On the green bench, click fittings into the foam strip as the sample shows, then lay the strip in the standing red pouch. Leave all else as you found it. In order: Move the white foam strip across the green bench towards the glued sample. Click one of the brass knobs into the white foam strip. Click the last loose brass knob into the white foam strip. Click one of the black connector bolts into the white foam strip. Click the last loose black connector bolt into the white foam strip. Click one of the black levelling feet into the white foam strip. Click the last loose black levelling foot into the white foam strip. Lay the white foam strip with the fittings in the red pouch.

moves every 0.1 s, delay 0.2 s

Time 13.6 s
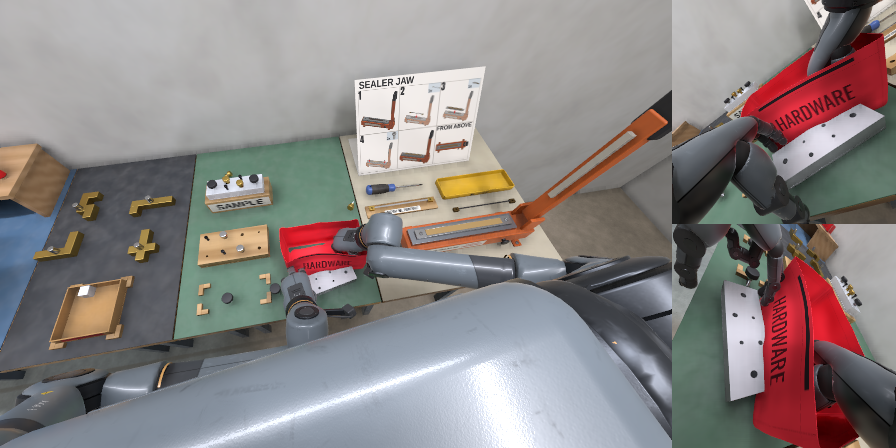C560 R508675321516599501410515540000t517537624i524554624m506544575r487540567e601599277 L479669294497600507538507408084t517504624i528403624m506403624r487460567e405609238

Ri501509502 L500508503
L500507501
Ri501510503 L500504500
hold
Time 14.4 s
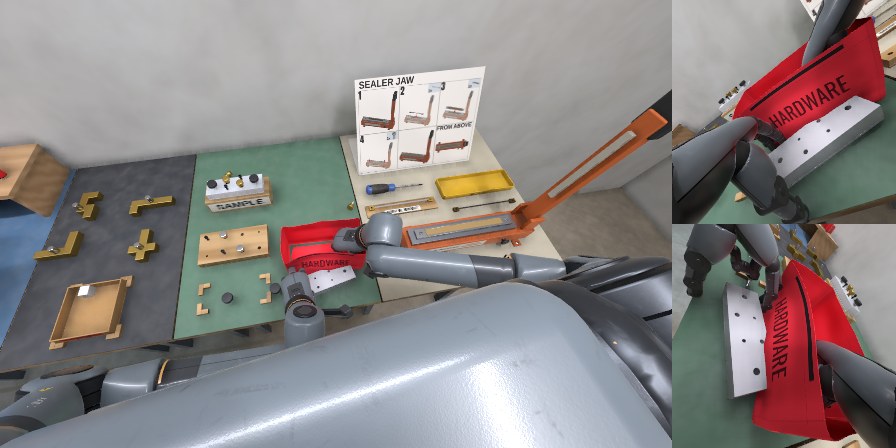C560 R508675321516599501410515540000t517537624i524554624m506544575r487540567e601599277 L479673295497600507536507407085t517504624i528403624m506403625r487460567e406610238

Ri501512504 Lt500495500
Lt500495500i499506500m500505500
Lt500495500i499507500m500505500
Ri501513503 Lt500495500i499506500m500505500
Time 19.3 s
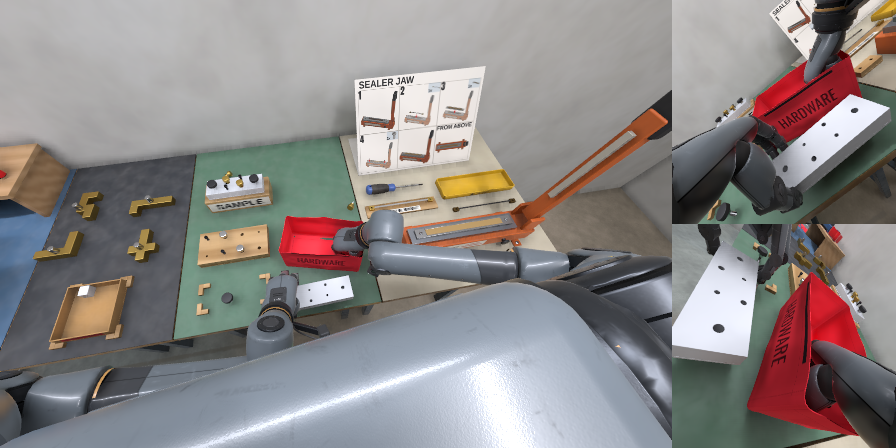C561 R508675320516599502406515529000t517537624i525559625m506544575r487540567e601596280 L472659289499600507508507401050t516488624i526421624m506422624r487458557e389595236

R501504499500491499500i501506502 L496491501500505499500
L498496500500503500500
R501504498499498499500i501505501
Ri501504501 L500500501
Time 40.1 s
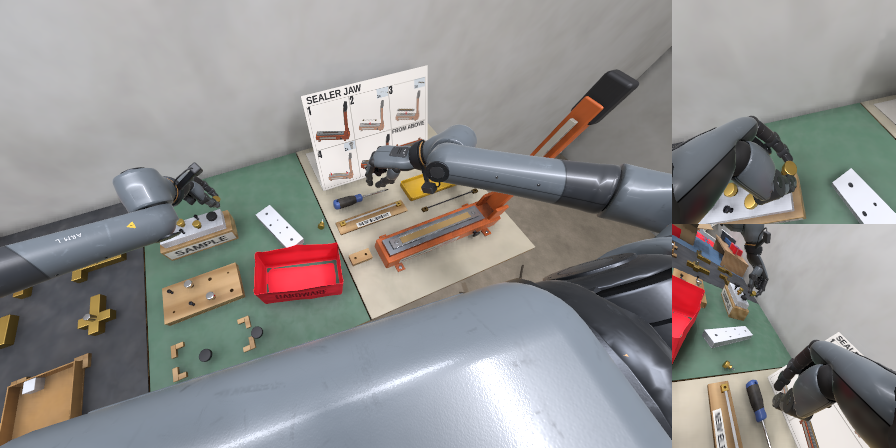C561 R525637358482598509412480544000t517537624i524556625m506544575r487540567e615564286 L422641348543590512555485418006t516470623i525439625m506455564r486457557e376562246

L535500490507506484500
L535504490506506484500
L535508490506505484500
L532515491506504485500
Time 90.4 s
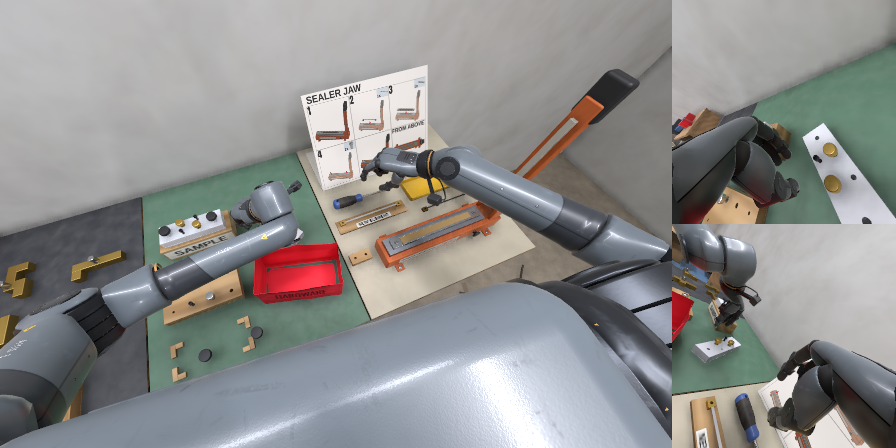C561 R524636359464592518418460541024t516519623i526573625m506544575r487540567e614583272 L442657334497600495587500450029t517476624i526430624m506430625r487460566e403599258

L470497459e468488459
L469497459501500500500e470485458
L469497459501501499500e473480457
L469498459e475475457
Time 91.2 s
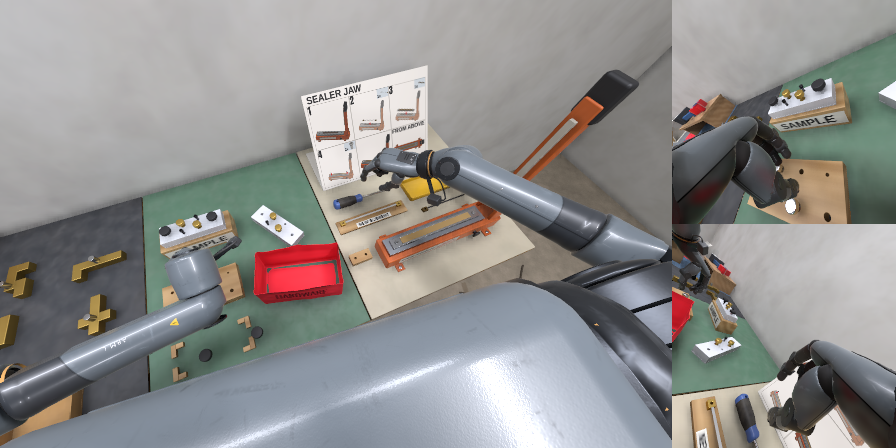C561 R524637359464592518418460541024t516519623i526573625m506544575r487540567e614583272 L414655298499600499586500449029t517476624i526430624m506430625r487460566e379580220

L482510475
L490512487
L497511496500500500500
L500508500
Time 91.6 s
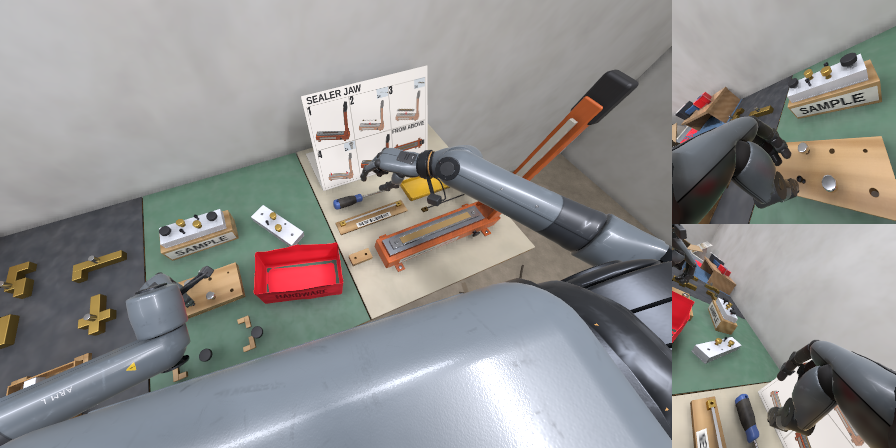C561 R524637359464592518418460541024t516519623i526573625m506544575r487540567e614583272 L406658287500600499585500448029t517476624i526430624m506430625r487460566e376571211

L500504501
hold
hold
hold
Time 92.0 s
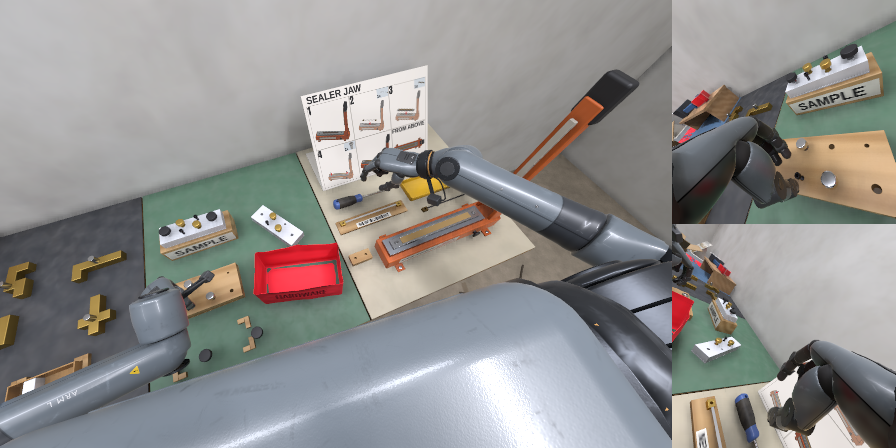C561 R524637359464592518418460541024t516519623i526573625m506544575r487540567e614583272 L406660287500600499585500448029t517476624i526430624m506430625r487460566e376572211

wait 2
L500505500t500498500
L501510500t501491499i500503500m500504499r500500499
L501514500t500497500i500501500m500502500r500500501
L501515500t500494499i500503500m500503500r500499500
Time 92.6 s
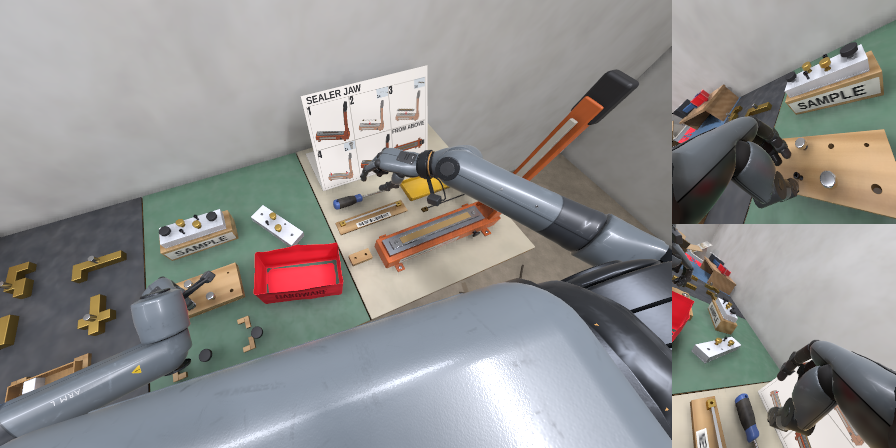C561 R524637359464592518418460541024t516519623i526573625m506544575r487540567e614583272 L406663287500600499585500448026t517473623i526431624m506431624r487460566e377574211

L501513500t501486496i499508498m500507498r500499498
L501510500t500502500i500501500m500501500r500500501
L500505500r500500501
hold
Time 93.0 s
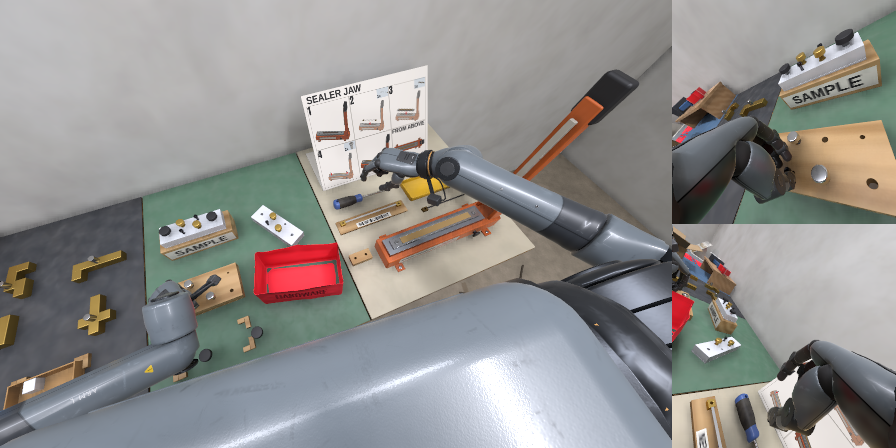C561 R524637359464592518418460541024t516519623i526573625m506544575r487540567e614583272 L407669287500600499585500448014t518467622i525435624m506436624r487460566e378578212

hold
Lt500499500i500502500m500502500
Lt500496500i500504500m500504500
Lm500505500
Lt500497500i500504500m500505500
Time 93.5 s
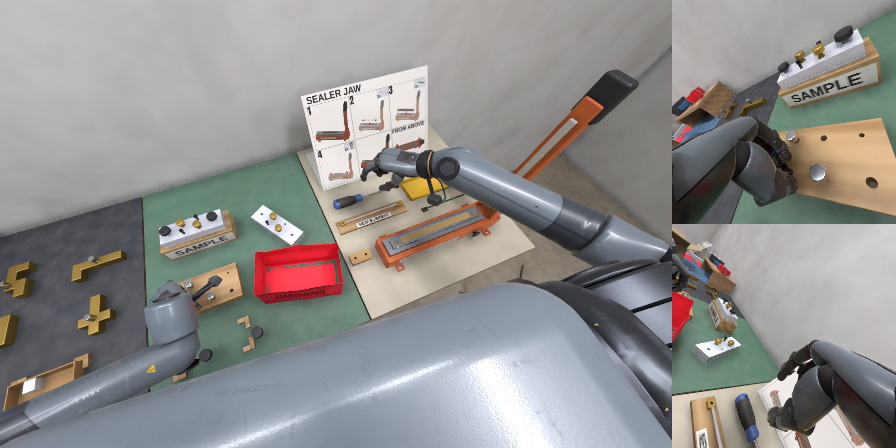C561 R524637359464592518418460541024t516519623i526573625m506544575r487540567e614583272 L407669287500600499585500448018t517471623i525435624m506436624r487459567e378578212

Lt500497500i500504500m500505500
Li500504500m500505500
Lt500497500i500504500m500505500
Lt500497500i500504500m500505500
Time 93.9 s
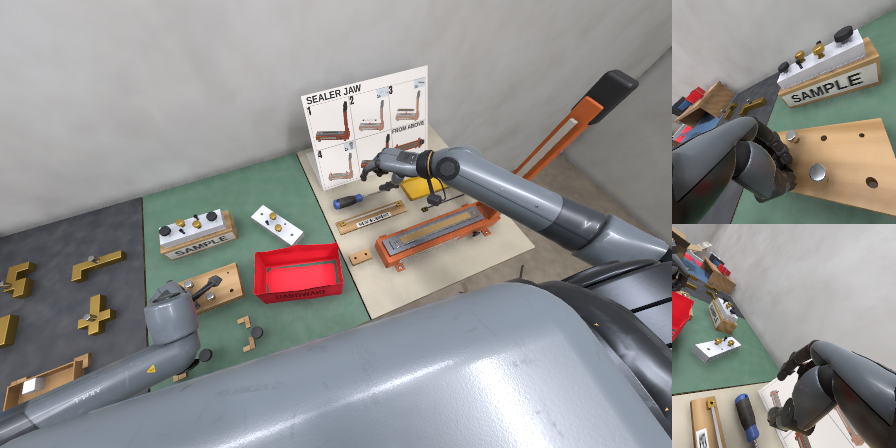C561 R524637359464592518418460541024t516519623i526573625m506544575r487540567e614583272 L407669287500600499585500448008t517466623i525441624m506443624r487459567e378578212

Lt500497500i500505500m500505500
Lt499497500i500505500
Lt499501500m500501500
Lt500496499i500501499m500502499r500500499
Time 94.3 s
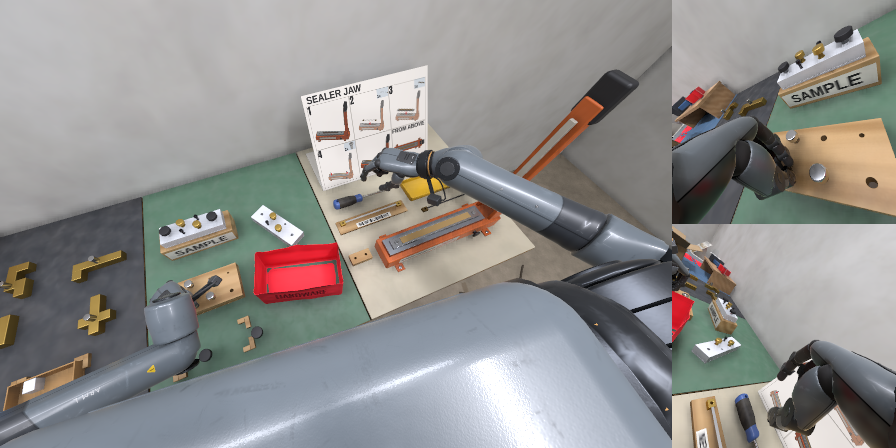C561 R524637359464592518418460541024t516519623i526573625m506544575r487540567e614583272 L407669287500600499585500448002t517465624i524445625m506448625r487459567e378578212

Lt501492498i500502499m500503498r500500497
Lt501491497
Lt501492498i500504499m500504499r500500497
L500499500m500504498r500500497
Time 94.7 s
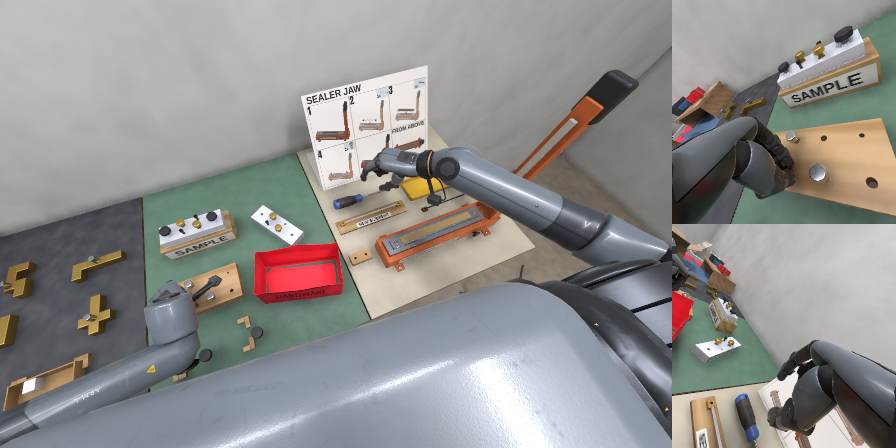C561 R524637359464592518418460541024t516519623i526573625m506544575r487540567e614583272 L407669287500600499585500448000t517463623i524445625m506448624r487459564e378578212

L500493500i500505498r500500497
L500486500r500500497
L501480500
L504476503500501499500m500503499r500499497e494485502
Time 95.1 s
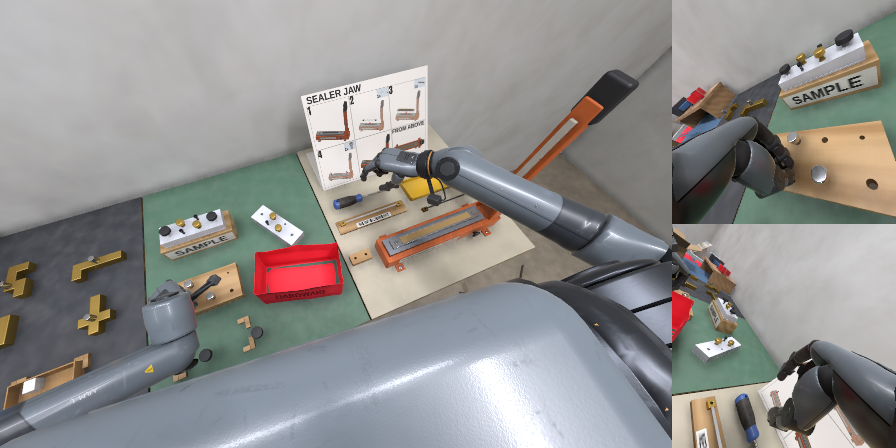C561 R524637359464592518418460541024t516519623i526573625m506544575r487540567e614583272 L407665287500600500585500448000t517463623i524446625m506449624r487459560e378576211

L512477515500505499500
L523482526500509500500
L531489534500511500500r500499499
L534494538500512500500
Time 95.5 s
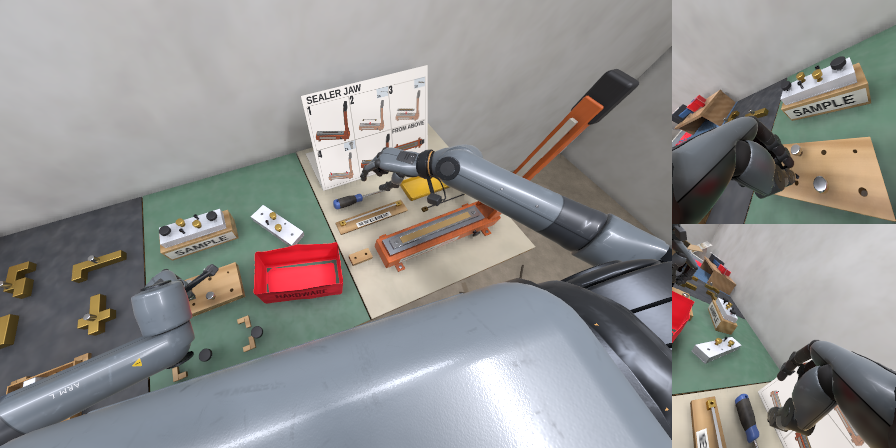C561 R524636359464592518418460541024t516519623i526573625m506544575r487540567e614583272 L412656293500600500581500442000t517463623i524446625m506449625r487458558e377575215

L535495540500513500500e510523535
L536495540500513500500e511519537
L536495539501513500500e514517537
L536495539501513500500e515514536
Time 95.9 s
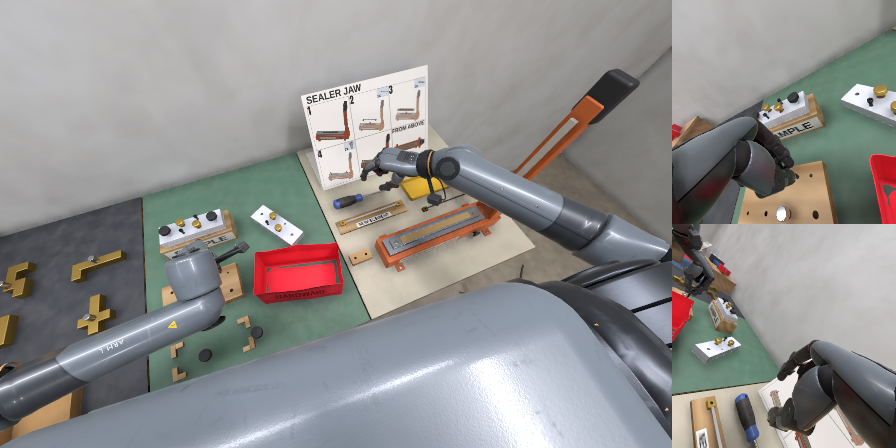C561 R524636359464592518418460541024t516519623i526573625m506544575r487540567e614583272 L428653311500600499568500427000t517463623i524446625m506449625r486458557e381585230

L535495539500513499500e516511536
L535495539500513499500e518508536
L535495539501513500500e519506536
L535496538501513500500e520503535
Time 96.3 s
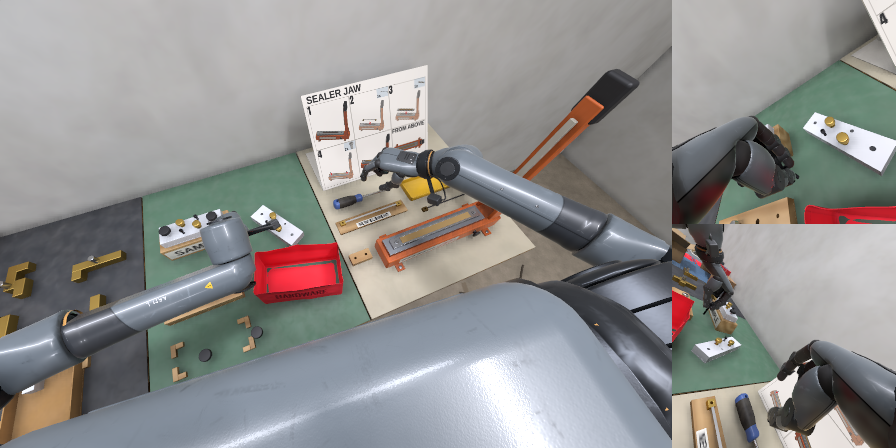C561 R524636359464592518418460541024t516519623i526573625m506544575r487540567e614583272 L443651328500600499552499415000t517463623i524446625m506449625r486458557e389591247

L533499537500512499500e521502533
L530503533500511499500e521502528
L521513523501508499500e518504517
L512521513501505499500e513506508
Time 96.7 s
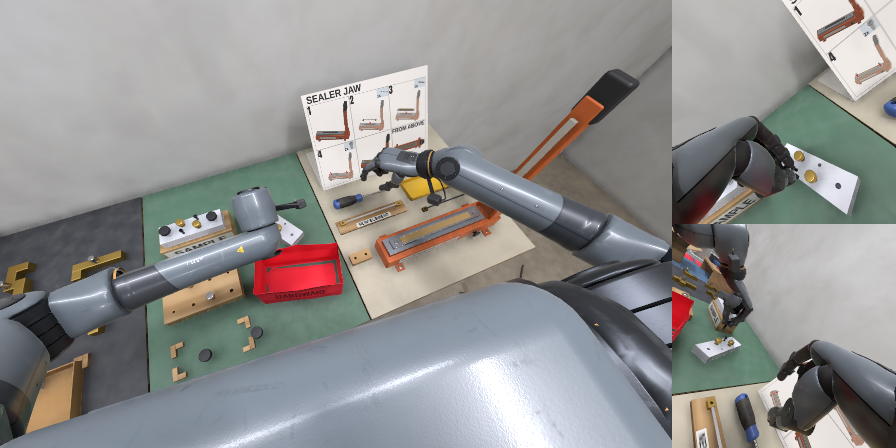C561 R524636359464592518418460541024t516519623i526573625m506544575r487540567e614583272 L458651344500600499536499407000t517463623i524446625m506449625r486458557e398592261

L504520504
L499514500
L499508499
L500505499
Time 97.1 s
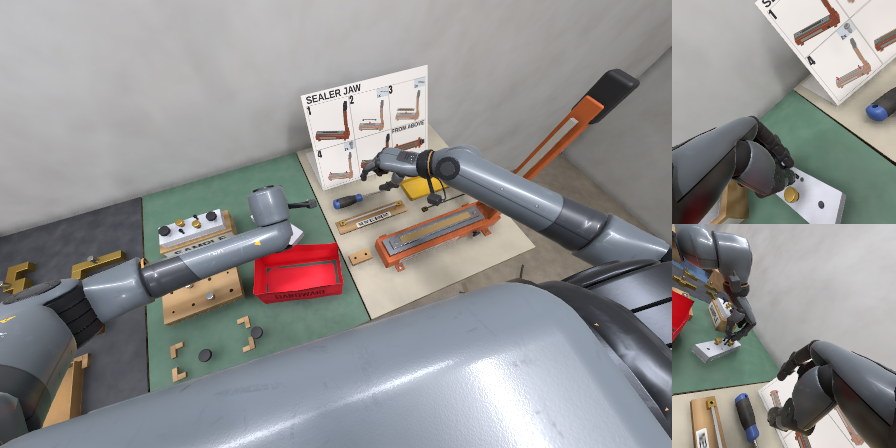C561 R524636359464592518418460541024t516519623i526573625m506544575r487540567e614583272 L462659348500600500531500405000t517463623i524446625m506449625r486458557e403594264

hold
hold
hold
hold
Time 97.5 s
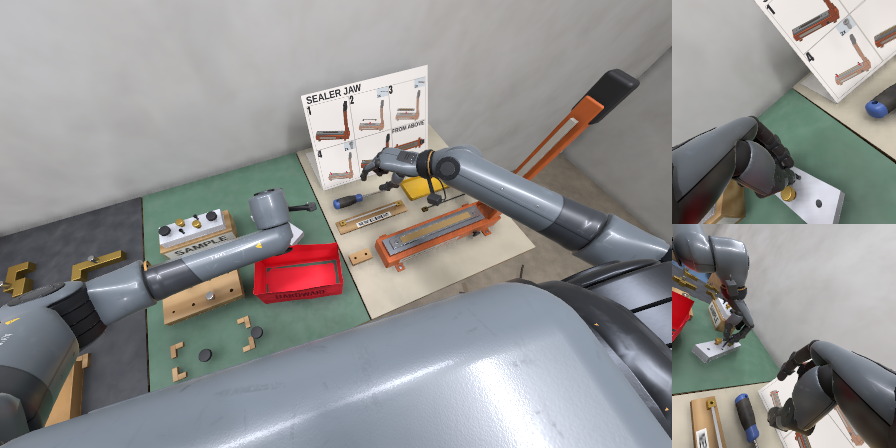C561 R524636359464592518418460541024t516519623i526573625m506544575r487540567e614583272 L462660348500600500531500405000t517463623i524446625m506449625r486458557e403595263

hold
L499500501
L498501502
L498502502
L499502501
L500502500
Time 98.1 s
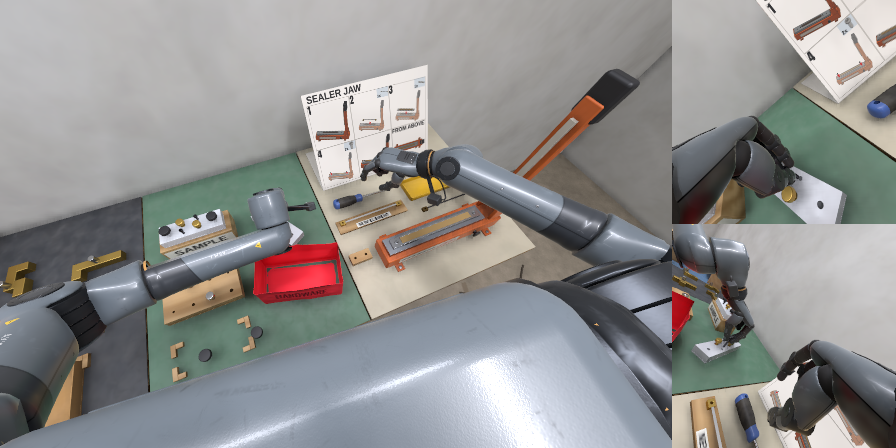C561 R524636359464592518418460541024t516519623i526573625m506544575r487540567e614583272 L461660348501600500532500405000t517463623i524446625m506449625r486458557e403595263

hold
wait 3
L500500499
L500501499
L500503499
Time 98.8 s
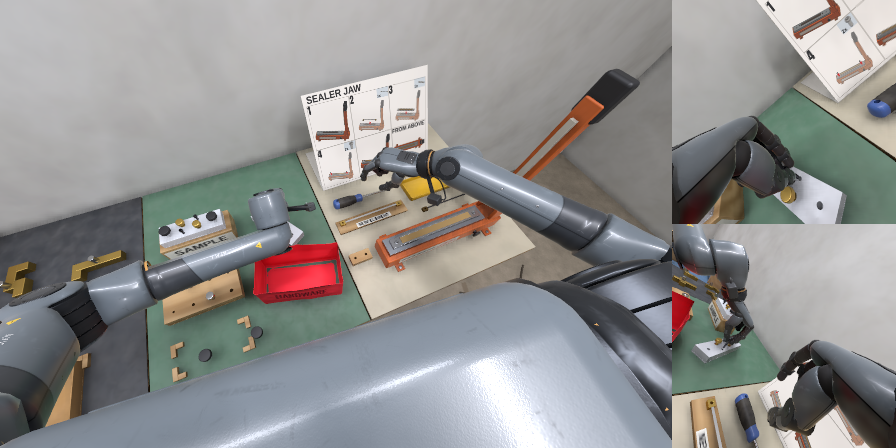C561 R524636359464592518418460541024t516519623i526573625m506544575r487540567e614583272 L461661348501600500532500405000t517463623i524446625m506449625r486458557e403595263

L500505500
L500506500
L500506500
hold
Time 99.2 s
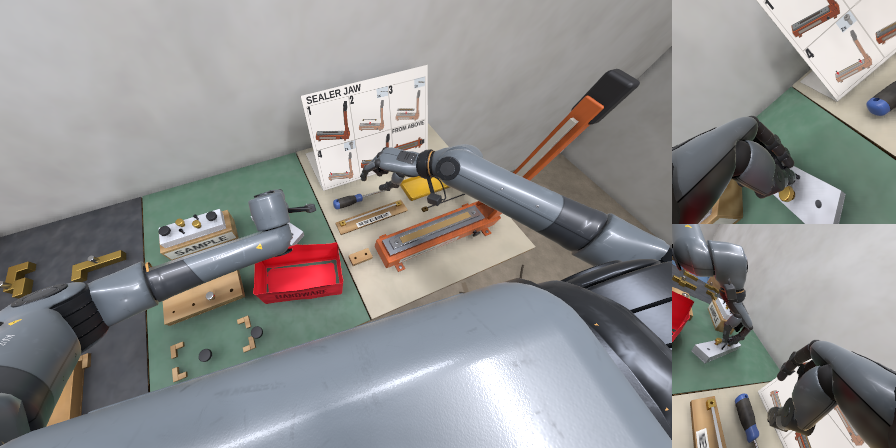C561 R524636359464592518418460541024t516519623i526573625m506544575r487540567e614583272 L461663348500600500532500405000t517463623i524446625m506449625r486458557e404596263

hold
hold
L500504499502500500500
L500509498503500500500
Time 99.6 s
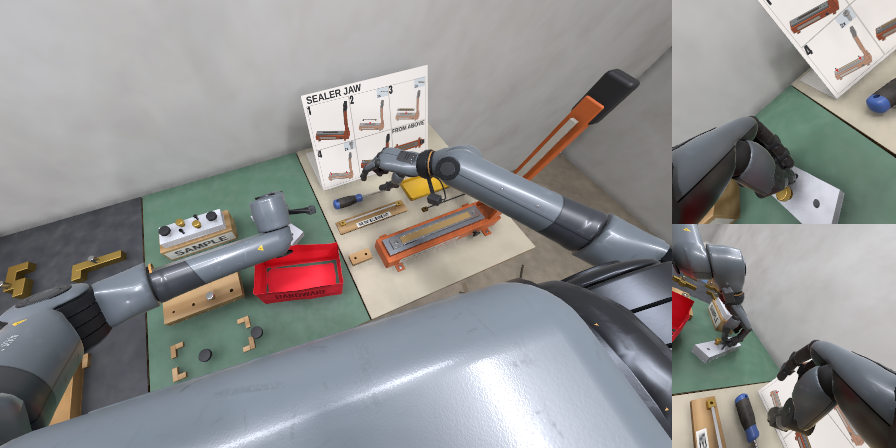C561 R524636359464592518418460541024t516519623i526573625m506544575r487540567e614583272 L461664348500600500532500405000t517463623i524446625m506449625r486458557e404596263

L500512498
L500512499
L500508500
L500503500
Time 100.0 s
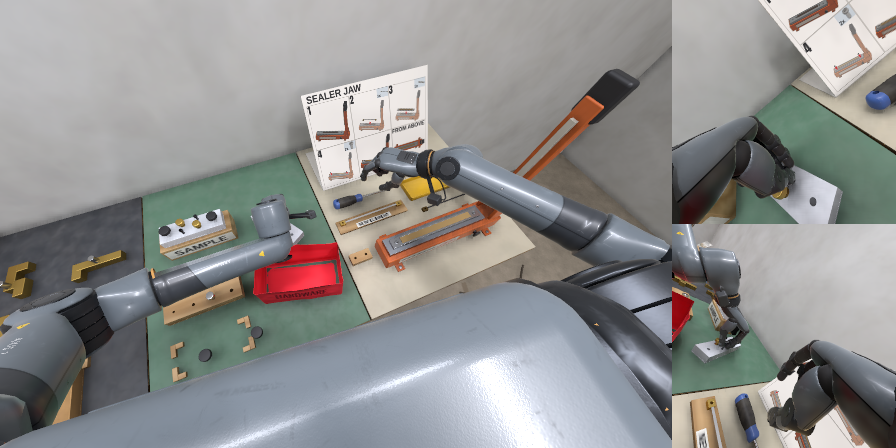C561 R524636359464592518418460541024t516519623i526573625m506544575r487540567e614583272 L461668348500600502532502405000t517463623i524446625m506449625r486458557e405598261

L500497500e498496502
L500492500t501493498
L499493500
hold
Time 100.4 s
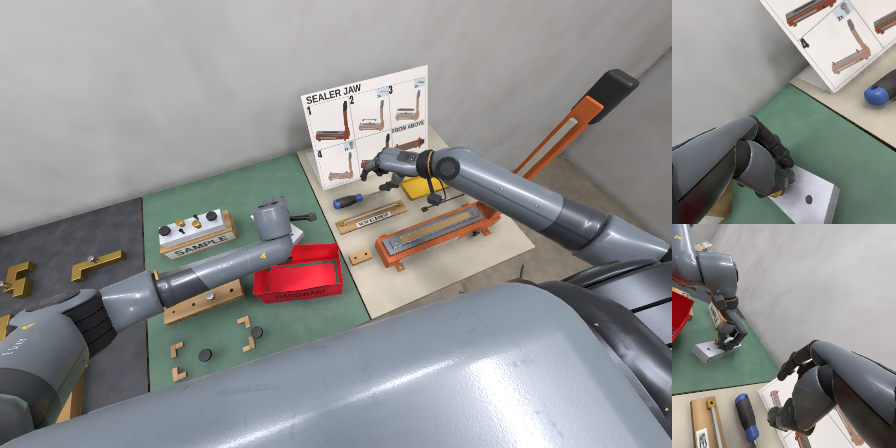C561 R524637359464592518418460541024t516519623i526573625m506544575r487540567e614583272 L461668348501600503532502405000t517462623i524446624m506449624r486458557e405597262

L500498500
hold
hold
hold
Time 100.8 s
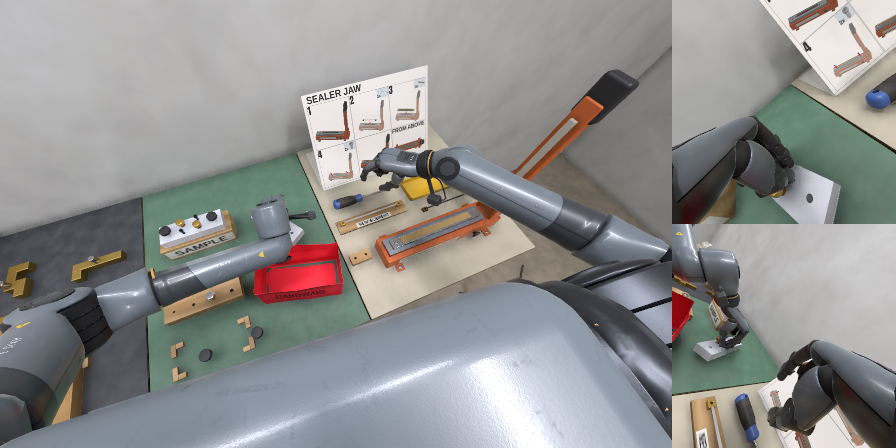C561 R524637359464592518418460541024t516519623i526573625m506544575r487540567e614583272 L461667348501600502532502405000t518462623i524446624m506449624r486458557e404597262

L500502500
L500504500
L500503499t500494498m500502499
Lt500496499i500503499m500501500
L500500500r500500501
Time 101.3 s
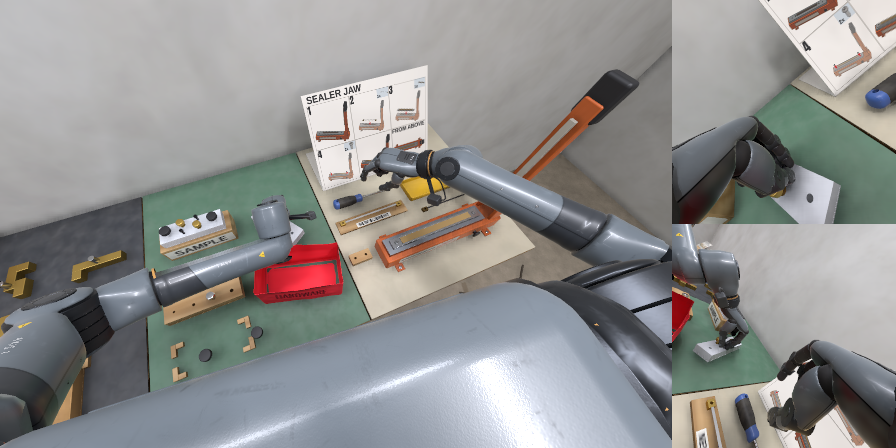C561 R524637359464592518418460541024t516519623i526573625m506544575r487540567e614583272 L461668348501600502532502405000t518462623i524446624m506449624r486458557e405597262

hold
Lt500496499i500502499
Lt500499500i500501500m500501500
Lt500501500i500499500m500499500r500500499
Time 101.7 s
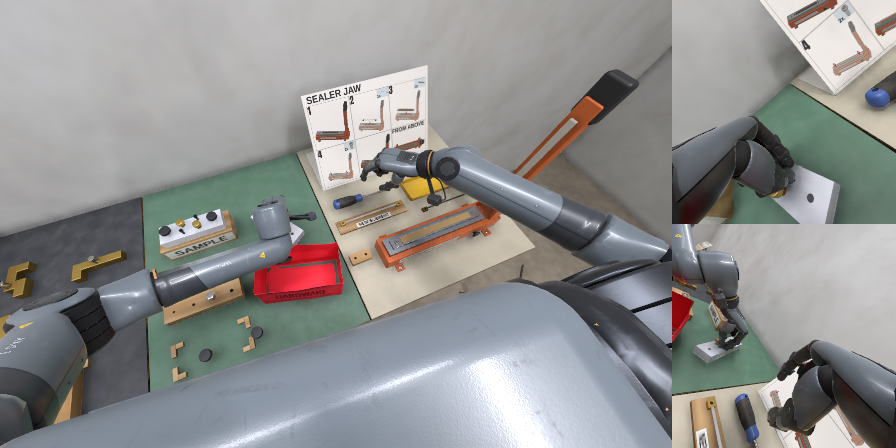C561 R524637359464592518418460541024t516519623i526573625m506544575r487540567e614583272 L461668348501600502532502405000t517462623i524446624m506449625r487458558e405597262

Lt500501500i500499500m500498500
Lt500502500i500498500m500498500
Lt500502500i500498500m500497500
Lt500506500i501495500m500492500r500501501
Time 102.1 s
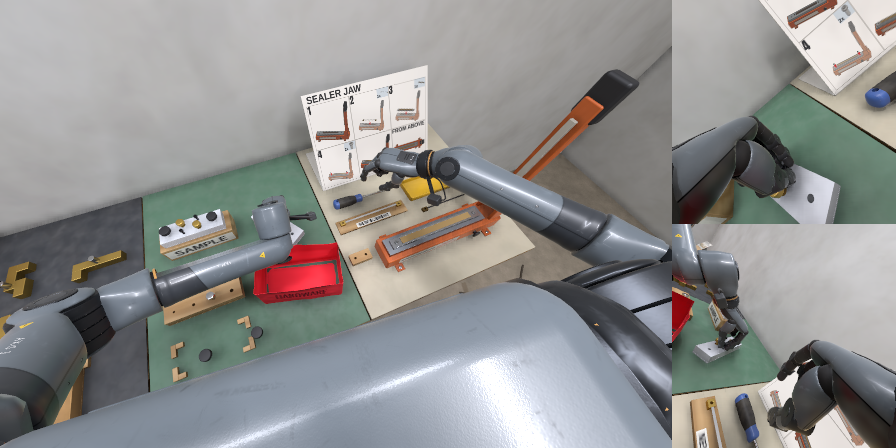C561 R524637359464592518418460541024t516519623i526573625m506544575r487540567e614583272 L461668348501600502532502405003t517464624i524443625m506447625r486458557e405597262

Li501493499m500488499r500501505
Lt500503500m500491499r500502506
Li500498500m500497500r500501506
Lr500501505
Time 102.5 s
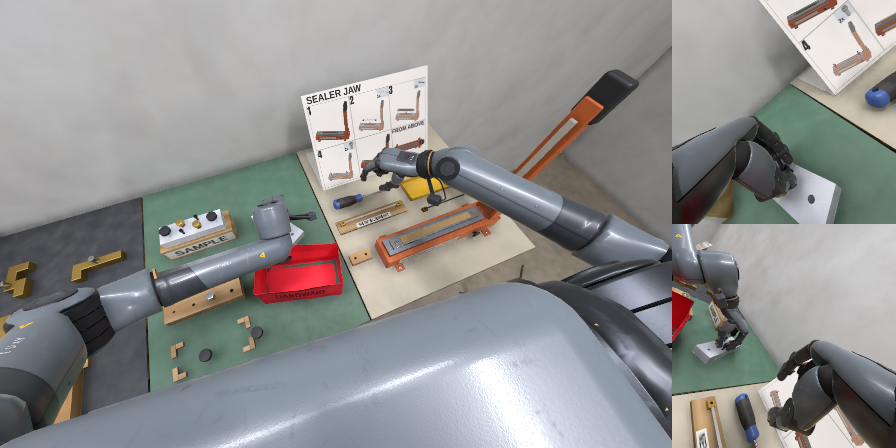C561 R524637359464592518418460541024t516519623i526573625m506544575r487540567e614583272 L461668348501600502532502405015t517469624i525437624m506438624r487459560e405597262

hold
hold
L500496500
L500492500
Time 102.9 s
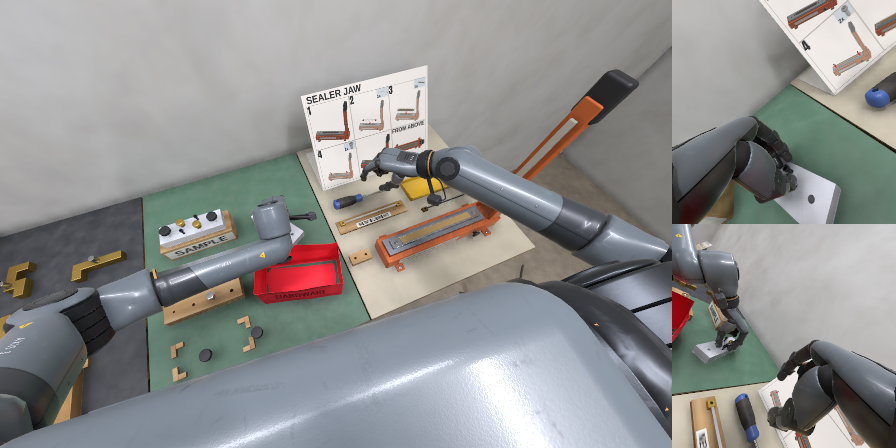C561 R524637359464592518418460541024t516519623i526573625m506544575r487540567e614583272 L461668348501600502532502405017t517470624i525437624m506436625r487460566e405597262

L500488500
L500486500
L500488500
L500491500
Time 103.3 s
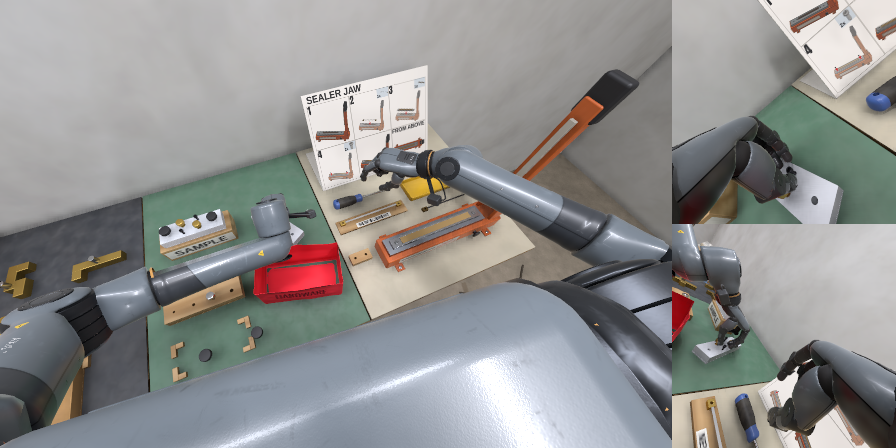C561 R524637359464592518418460541024t516519623i526573625m506544575r487540567e614583272 L461664348501600503532502405016t517470624i525437624m506437625r487460566e403596262

L500495500
L500498500
hold
hold
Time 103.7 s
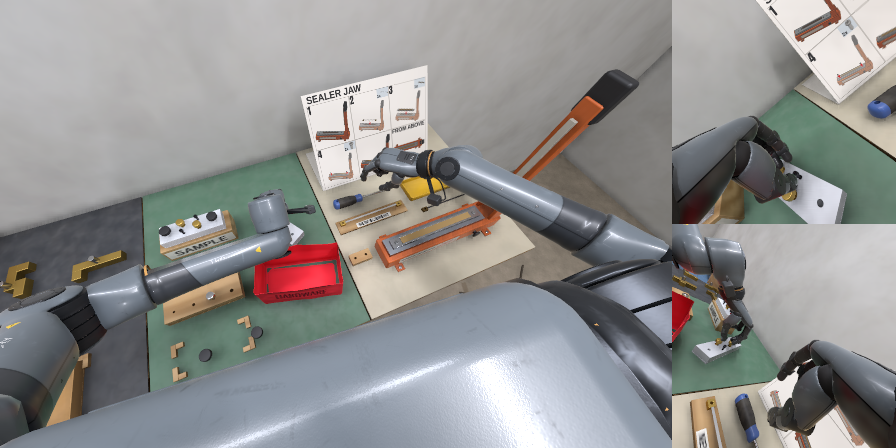C561 R524637359464592518418460541024t516519623i526573625m506544575r487540567e614583272 L461661348501600502532502405016t517470624i525437624m506437625r487460566e403596262

R500499500500499500500 L500492500t499503500i500497500m500497500
R500497500500498500500 L500483500t499509500i501492500m500492500e495493503
R500495500500497500500 L500472500t500513500i501487500m500487500e492489505
R500495499500496500500 L500463499e491487504
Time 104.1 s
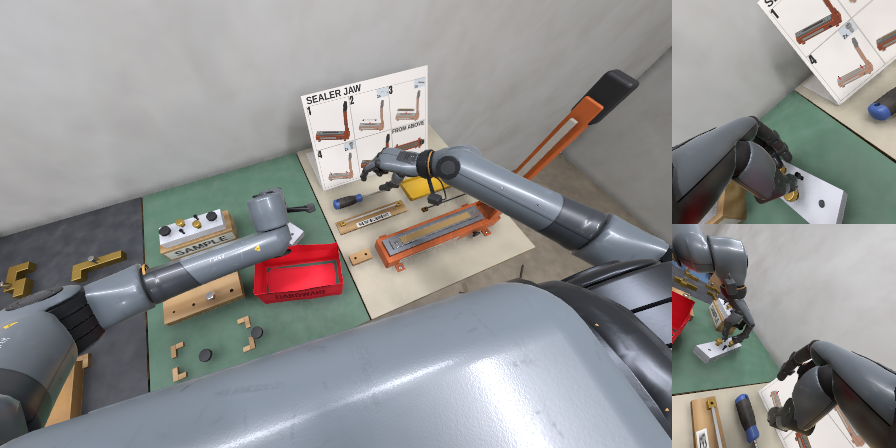C561 R524636359464592517417460540024t516519623i526573625m506544575r487540567e614583272 L461656348501600503531502405028t517475624i526431624m506431625r487460566e402594262

R500493499500495501500 L499455497t500506500e490486503
R500491499500494501500 L497451492500499501500e488485502
R500490500500494500500 L494459477499498502500e485488494
R500489500500493500500 L491471464498498503500e483491486
